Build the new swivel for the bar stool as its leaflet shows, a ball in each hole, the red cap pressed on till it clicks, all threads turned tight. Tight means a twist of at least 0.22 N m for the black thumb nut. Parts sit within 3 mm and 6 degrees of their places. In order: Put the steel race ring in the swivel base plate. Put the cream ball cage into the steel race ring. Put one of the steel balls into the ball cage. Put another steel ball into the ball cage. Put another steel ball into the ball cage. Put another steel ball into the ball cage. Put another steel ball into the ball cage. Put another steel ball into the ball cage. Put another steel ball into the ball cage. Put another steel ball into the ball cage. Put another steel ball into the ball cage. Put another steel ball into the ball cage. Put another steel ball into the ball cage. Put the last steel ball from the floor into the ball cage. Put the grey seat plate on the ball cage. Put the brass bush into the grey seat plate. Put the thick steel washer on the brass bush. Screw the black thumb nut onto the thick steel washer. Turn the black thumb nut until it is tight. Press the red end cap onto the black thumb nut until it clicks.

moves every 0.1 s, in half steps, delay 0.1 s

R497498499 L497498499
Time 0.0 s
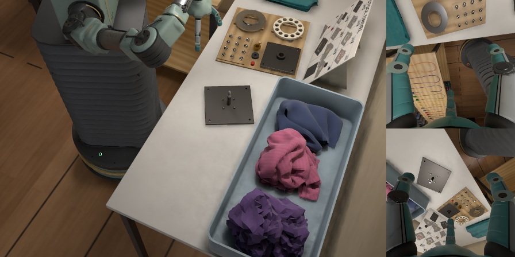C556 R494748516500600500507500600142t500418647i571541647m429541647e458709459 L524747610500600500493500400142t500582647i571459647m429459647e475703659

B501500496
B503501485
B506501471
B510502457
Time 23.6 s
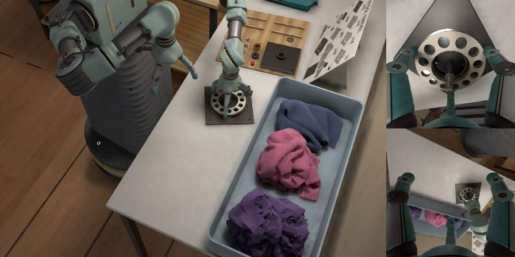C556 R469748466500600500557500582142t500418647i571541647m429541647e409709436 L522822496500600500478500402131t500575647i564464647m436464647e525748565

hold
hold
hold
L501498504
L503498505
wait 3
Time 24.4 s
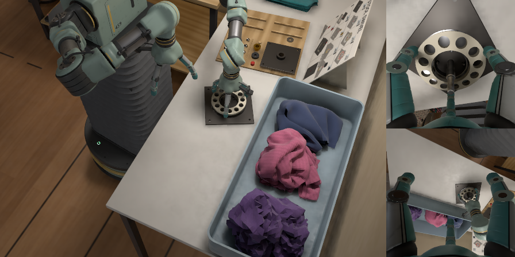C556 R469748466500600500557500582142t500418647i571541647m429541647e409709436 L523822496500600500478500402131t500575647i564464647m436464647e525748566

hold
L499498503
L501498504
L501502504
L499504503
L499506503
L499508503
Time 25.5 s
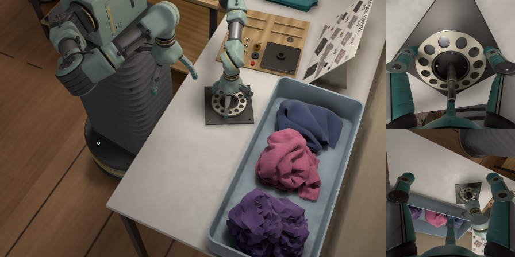C556 R469748467500600500557500582142t500418647i571541647m429541647e409709437 L523825497500600500478500402132t500575647i564464647m436464647e526750566

R499498503 L499496503
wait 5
Lt500493501i491506502m509505502
L498494501t500499500i500500501m500500501
L498484501t500501500i501499500m499499500
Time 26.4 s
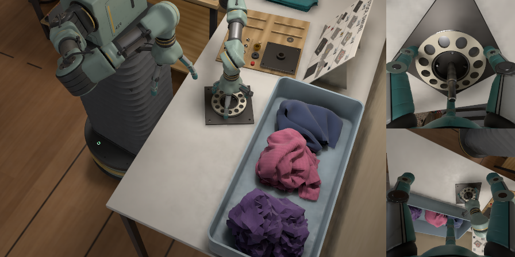C556 R469748466500600500557500582142t500418647i571541647m429541647e409710437 L523825497500600500478500402133t500575647i565464647m436464647e526750566

L498470501t500503500i502498500m498499500
L498444504t500504500i503499500m497499500
L498422508t500506500i504498500m495497500
L502414525t500504500i504498500
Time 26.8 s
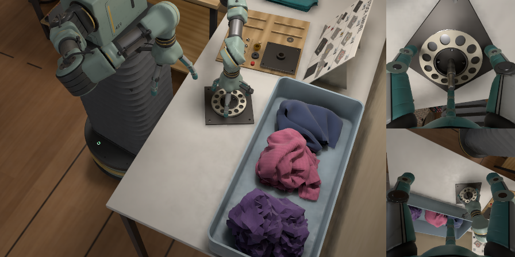C556 R469748466500600500557500582142t500418647i571541647m429541647e409710437 L523817497500600500478500402142t500580647i569461647m432462647e526745567

L507420542i502498500
L510438554m499499500
L511456558
L509474549
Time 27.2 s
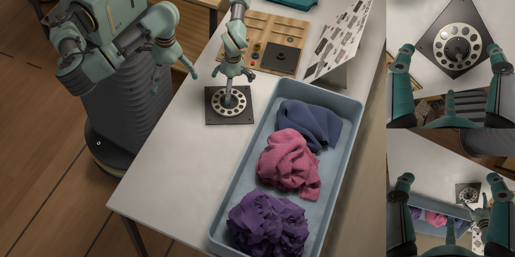C556 R469748467500600500557500582142t500418647i571541647m429541647e409710437 L525805505500600500478500402142t500582647i571459647m429460647e529737575

L505482535
L501490519
hold
hold
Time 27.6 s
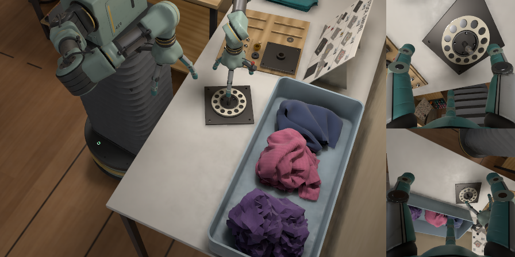C556 R469748467500600500557500582142t500418647i571541647m429541647e409710437 L525803509500600500478500402142t500582647i571459647m429459647e531735579

L499498503
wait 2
L499482503t500491500i493504500m508504500
L499462503t500488500i490506500m511506500
L499430503i491505499m509505499
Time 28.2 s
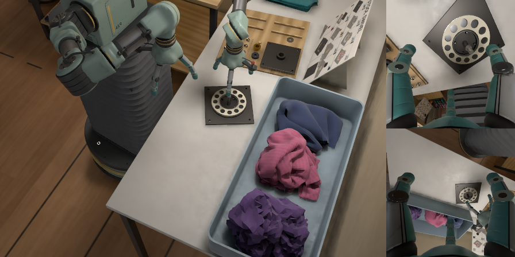C556 R469748467500600500557500582142t500418647i571541647m429541647e409710437 L526801509500600500478500402133t500575647i565463648m435463648e530734579

L499408506500502500500t500492499i492504499m508504499
L501400512t500494499i491505499m508504499
L505410521500504500500t500494500i490506500m510505500
L511440541t500494500i490506500m510506500
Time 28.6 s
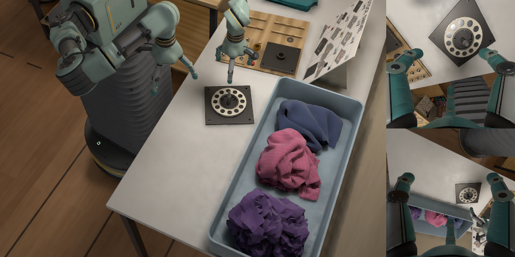C556 R469748467500600500557500582142t500418647i571541647m429541647e409709437 L526785510500600500477500403111t500566646i554469647m446469647e529724581

L518472562502504499500t500493500i489506500m510506500
L525500587t500492500i490506500m510506500
L533512606500504500500t500492500i490506500m510506500
L537518618t500492500i490506500m510506500
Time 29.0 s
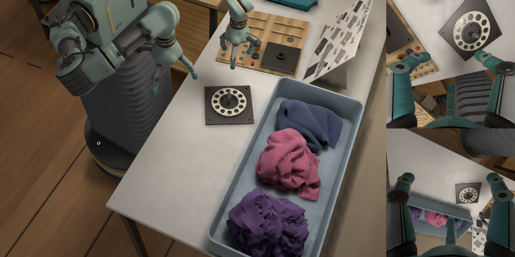C556 R469748466500600500557500582142t500418647i571541647m429541647e409710437 L530783523500600500475500403087t500557647i542476647m457475647e532722594

L538520619500504500500t500492500i490506500m510506500
L537520618t500492500i490506500m510506500
L534520610500504500500t500490500i489506500m511506500
L527524593t500488500i489506500m511506500
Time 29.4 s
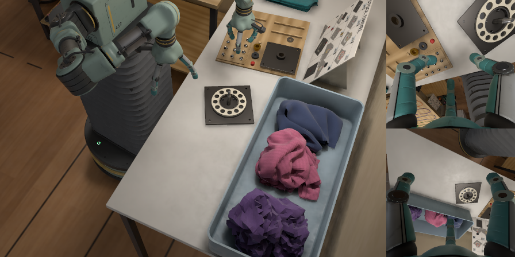C556 R469748467500600500557500582142t500418647i571541647m429541647e409710437 L537787544500600500473500404063t500547647i531482647m468482647e533724615

L520534571500504500500t500488500i489506500m511506500
L513562547503504501500t500488500i491505500m510506500
L509588530t500488500i495503500m505503500
L504610517502504499500t500488500i496502500m504502500
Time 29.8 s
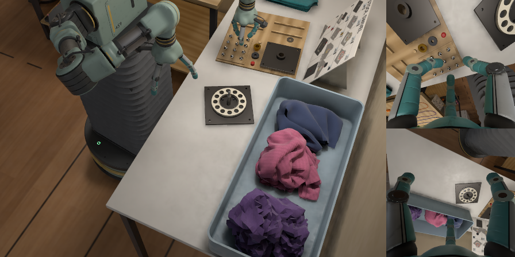C556 R469748467500600500557500582142t500418647i571541647m429541647e409710437 L540797554500600500471500404036t500532647i520488647m480488647e532730624

L502616511t500494500i498501499m502501499
L499604506t500497498i493504497m507504497
L498586504500502500500t500497500i499500500m501501500
L497560502t500496499i497502499m504502499
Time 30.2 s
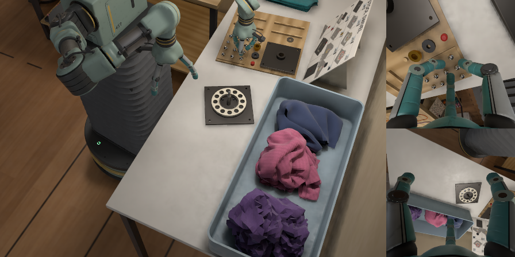C556 R470748467500600500557500582142t500418647i571541647m429541647e409710437 L541816556500600501469501405025t500525646i516491645m484491645e533740624

L497540499t500492498i493504497m507504497
L497520499t500498501i502499501m498499501
Lt500499500i499501500m501501500
Lt500502502i506497503m494497503
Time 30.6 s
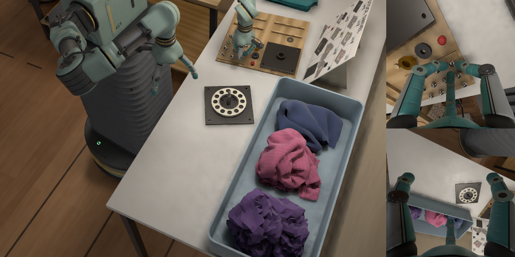C556 R469748467500600500557500582142t500418647i571541647m429541647e409710437 L541822555500600501469501405020t500520646i515491645m485491646e534744623

Lm497498501
Li503498501m497498501
hold
hold
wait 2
